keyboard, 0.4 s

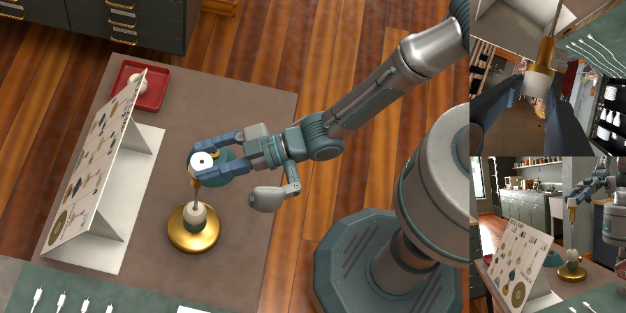R 30 1125 573, -92 36 -18, 19 0 -98, 42. Base. Camera 2241, 7 88 48, 100 -8 0

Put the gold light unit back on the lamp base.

> d2 f9 x8
